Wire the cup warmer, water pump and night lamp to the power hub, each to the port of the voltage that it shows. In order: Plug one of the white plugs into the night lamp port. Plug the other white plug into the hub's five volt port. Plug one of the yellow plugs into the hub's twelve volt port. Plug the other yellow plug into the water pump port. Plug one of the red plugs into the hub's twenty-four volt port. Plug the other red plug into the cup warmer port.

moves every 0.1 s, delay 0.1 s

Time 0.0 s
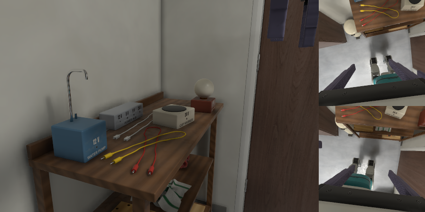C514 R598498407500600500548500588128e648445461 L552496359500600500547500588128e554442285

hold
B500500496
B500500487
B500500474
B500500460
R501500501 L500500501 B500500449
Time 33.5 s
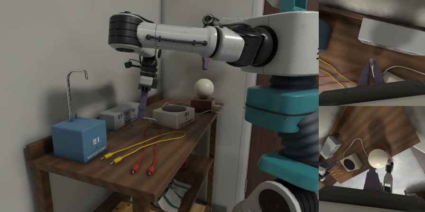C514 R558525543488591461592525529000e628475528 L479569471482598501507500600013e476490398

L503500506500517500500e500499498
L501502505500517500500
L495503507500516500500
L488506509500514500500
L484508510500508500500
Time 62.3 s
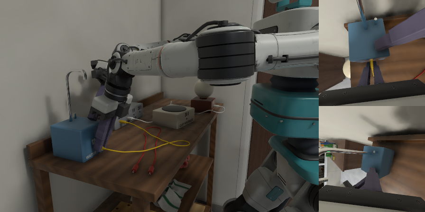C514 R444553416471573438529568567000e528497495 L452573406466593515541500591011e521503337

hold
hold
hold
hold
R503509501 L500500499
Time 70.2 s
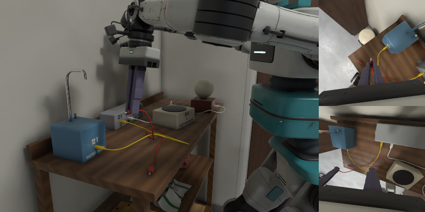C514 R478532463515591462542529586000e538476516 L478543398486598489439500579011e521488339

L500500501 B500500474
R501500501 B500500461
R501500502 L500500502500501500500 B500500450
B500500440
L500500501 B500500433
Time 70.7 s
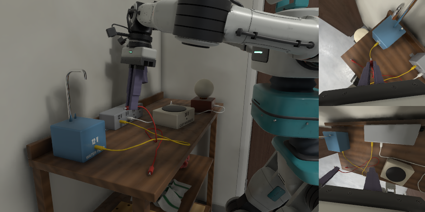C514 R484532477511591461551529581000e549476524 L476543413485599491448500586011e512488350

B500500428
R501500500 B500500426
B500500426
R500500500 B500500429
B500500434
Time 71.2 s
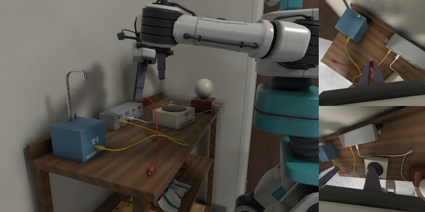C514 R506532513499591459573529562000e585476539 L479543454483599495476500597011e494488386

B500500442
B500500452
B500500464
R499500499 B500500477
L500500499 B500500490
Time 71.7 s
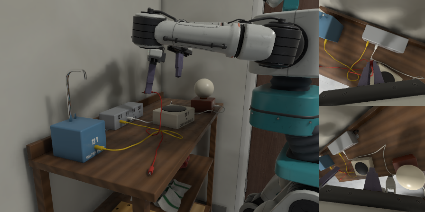C514 R524532531491591460583529548000e604477542 L487543478483598499494500600011e490488406

R499500499 L499500498
hold
hold
hold
R500500500
hold
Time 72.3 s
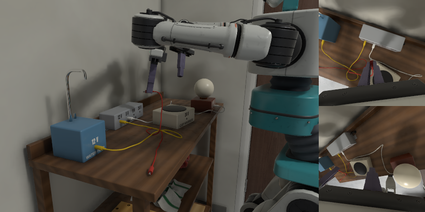C514 R525532531491591460584529547000e604477542 L487543478483599499495500600011e489488405

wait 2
L495511506500507500500
L490523513500514500500
L487531516500517500500
L486533516501518500500
L487536516501519500500
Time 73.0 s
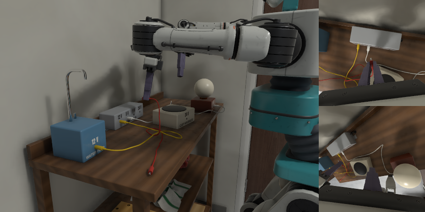C514 R525532531491591460584529547000e604476542 L482555485484599503519500598011e489494408

L490538516500519500500
L496533518500515501500
L502525521501510501500e506510517
L507516523501505500500e508506520
L509510523e509503521
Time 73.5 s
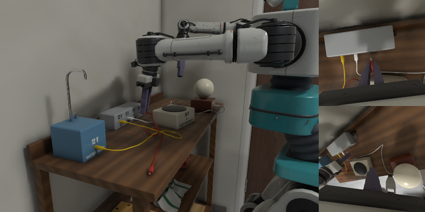C514 R525532531491591460584529547000e604476542 L481571495485599506542500591011e492502416

L511508522
L510505520
L506502512
L502501504
hold
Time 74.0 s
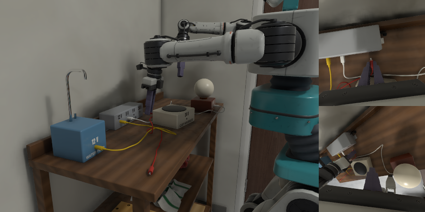C514 R525532531491591460584529547000e604476542 L485573503485599507542500591011e496503423

hold
L500499500
hold
hold
hold
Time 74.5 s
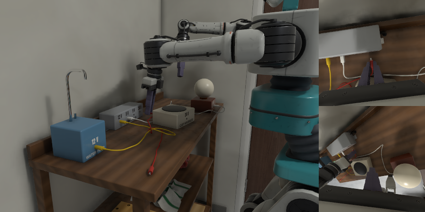C514 R525532531491591460584529547000e604476542 L485573503485599507542500591011e496503423

hold
hold
hold
L495500505500501501500
L490500510501501502500
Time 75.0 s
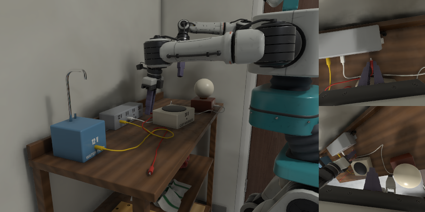C514 R525532531491591460584529547000e604476542 L485573503485599507542500591011e496503423

L490500508
L493500504
L494500503
L495500503
L494500503
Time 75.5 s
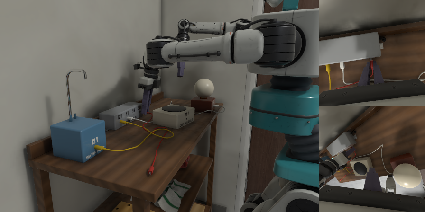C514 R525532531491591460584529547000e604476542 L480573506484598508543500591011e498503427

L493500504
L494500503
hold
hold
L490500505
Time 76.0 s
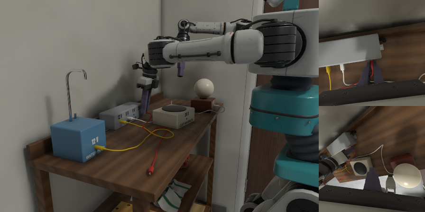C514 R525532531491591460584529547000e604476542 L480573507484598507542500591011e499503428

L485500507
L486500507
hold
hold
L489500505501500501500
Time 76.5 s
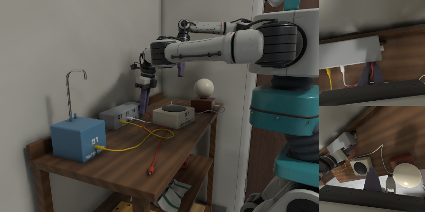C514 R525532531491591460583529547000e604476542 L478573507486599506542501591011e501503430

L488499506501500499500
L489499506502500501500
L489500506503500505500
L489500506504500507500
L489500506505500508500
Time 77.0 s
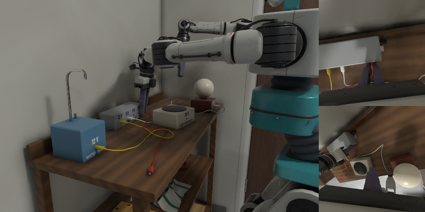C514 R525532531491591460583529547000e604476542 L478573508486599505542501591011e501503431

L489500506505500507500
hold
L489500505502500503500
L489499505501500501500
hold
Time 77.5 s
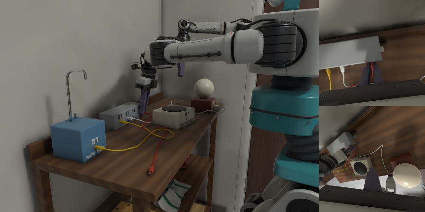C514 R525532531491591460583529547000e604476542 L478573508484599506542501591011e500504429

L489499505502500502500
hold
hold
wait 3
L494500503
L498501501502500503519
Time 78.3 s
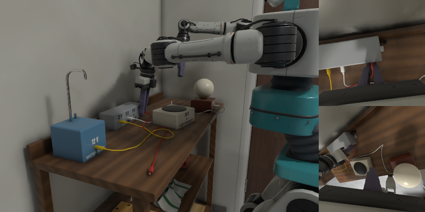C514 R525532531491591460583529547000e604476542 L478573508486599506542501591011e501504430

L499501501
hold
L499501501
L500501500501500501500
hold
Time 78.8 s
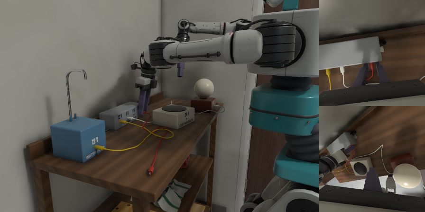C514 R525532531491591460584529547000e604476542 L478574508484598507542500591030e500504429

L501498499
L503488498e497490496
L505477496
L507474487500495500500
L508478476500490499500
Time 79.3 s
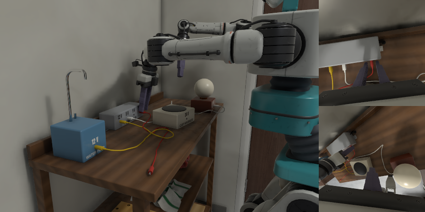C514 R525532531491591460584529547000e604477541 L479567506483598508541500591030e497499425

L506488465500486499500
L504496458499483499500
L504500455499481499500
L504501455499480499500
L504501455499480500500e490499466
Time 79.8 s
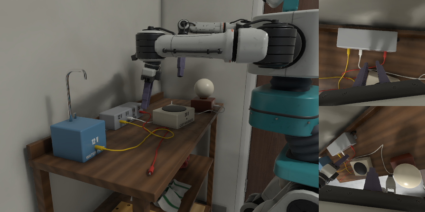C514 R525532531491591460584529547000e604477541 L482562488482598504517499599030e490498411

L504501455499481499500e491498465
L504501455500481499500e494500465
L505501455499480499500e495502465
L505500455499480499500e497501466
L504500455499481499500e499500465
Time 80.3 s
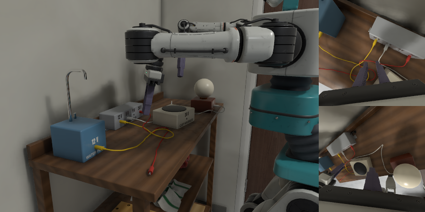C514 R525533531491591460584529547000e604476542 L484562462482598497477499597030e486498388

L504501455499481500500e501501464
L504501456499481499500e502501464
L505500456500481499500e505500464
L504500456500481500500e507499463
L505500456499481500500
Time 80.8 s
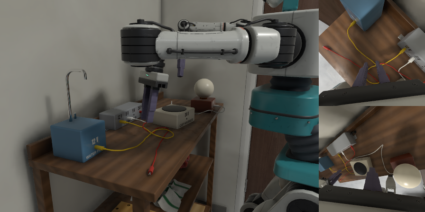C514 R525532531491591460584529547000e604477542 L486563440485598491447499585030e487498371

L505500456499481499500
L505500456499481499500
L504500456499481499500
L505500456500481499500
L505501456500481500500
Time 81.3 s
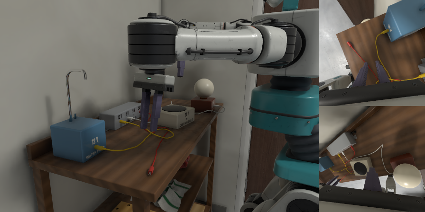C514 R525532531491591460584529547000e604476542 L488562413490598486418500558030e496498345

L505501457499481500500
L505500457499481499500
L505501457499481499500
L505504459500482500500
L503513471500488500500
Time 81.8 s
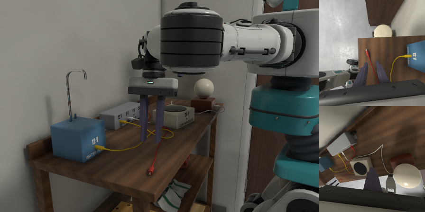C514 R525532531491591460584529547000e604476542 L491563392495599484404500528030e509498330

L501520484499494500500
L500514494
L500505499
hold
hold
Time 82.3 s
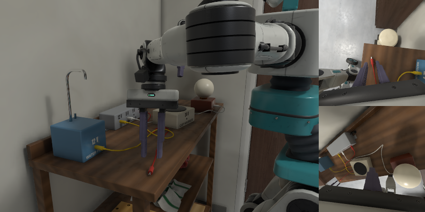C514 R525532531491591460584529547000e604476542 L491569384497598483401500516030e515497324

hold
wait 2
L499511499500499500500
L499522498500497500500
L499524498
L500519499501499500500
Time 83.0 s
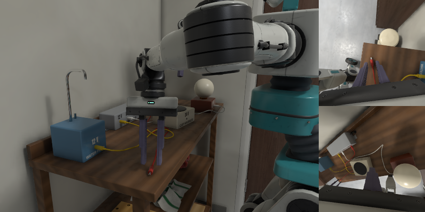C514 R525532531491591460584529547000e604476542 L491576383498598482401500514030e515498324

L500510500
L500503500
hold
L500500500500500500470
hold
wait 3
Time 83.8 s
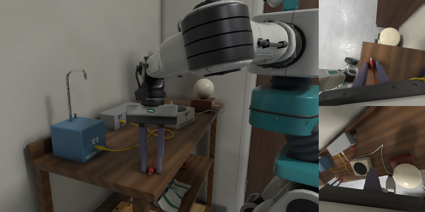C514 R525532531491591460584529547000e604476542 L491579383498599483401500514020e515498324

hold
hold
hold
R498504495503494501500 L500487501
R496508489505489501500 L501473502500502500500
R494510485507485501500 L504469508500507500500
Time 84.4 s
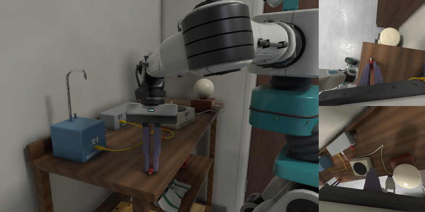C514 R525533531492592462582528550000e603476541 L491577383498599483401500514011e515498324

R493511485508484502500 L508471516499512500500
R493512485508484502500 L511475521499516499500
R493511486508484502500 L512478524500518499500
R493511485508484502500 L513481525500519500500
R493511485508484502500 L513482524500519500500
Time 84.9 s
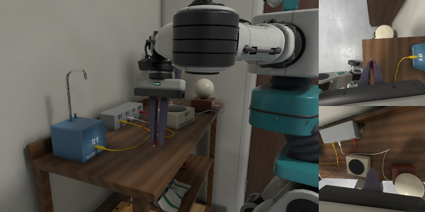C514 R521540522499597475560520577000e595476536 L496561393493599484408500540011e508498330

R493511485507484502500 L513483525500519499500
R493511485507484502500 L513485526500519499500
R493511486508484502500 L514487526500519500500
R492512486508484502500 L514489526500519500500e483491527
R492513485507484502500 L515492527500519499500e483488528
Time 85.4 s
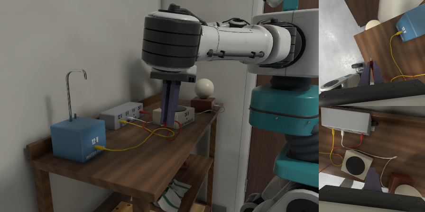C514 R517545515502599488536511593000e591476532 L503553406488598487426500567011e499497341

R493516487507485502500e492499490 L515494528501519499500e485492530
R495518490506489502500 L516495528501519500500
R496518494504493502500 L517497528500519500500
R499521497 L517500529500519500500
R499519499500499500500 L517502530500519499500
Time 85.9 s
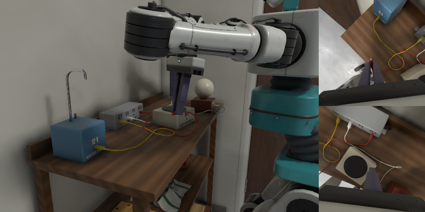C514 R514554508500600500513500599000e586477527 L512550420484598492455500589011e490493359

R500511499 L517503530501519499500
R500503500 L518504530501519500500
L518504530501519500500
L518504530500519500500e497498537
L518506529500519499500e499500534
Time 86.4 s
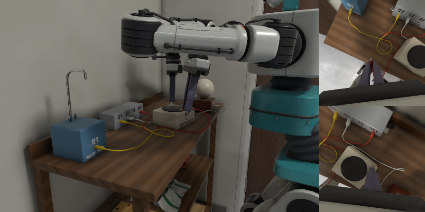C514 R514559508500600500512500599000e585479527 L522551438483598499493500600011e486492384

L518508529501519499500e502501533
L518510528501519500500e502503531
L519511528501519500500e504506532
L519515527501519500500
L519519526501519500500
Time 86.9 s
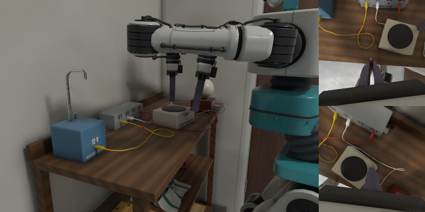C514 R514559508500600500512500599000e585480527 L533557454484599505529500596011e488495402

L519522525500519500500
L517524524500519499500
L509523523501515499500
L499520521501510500500
L490516518501506500500
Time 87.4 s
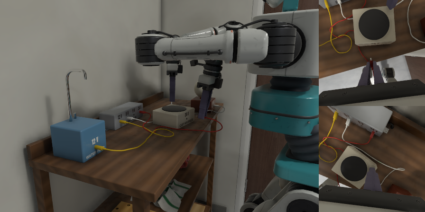C514 R514559508500600500512500599000e585480527 L540569467486599509558500582011e491502413

L486511514
L490505507
L496501502
R500500500
hold
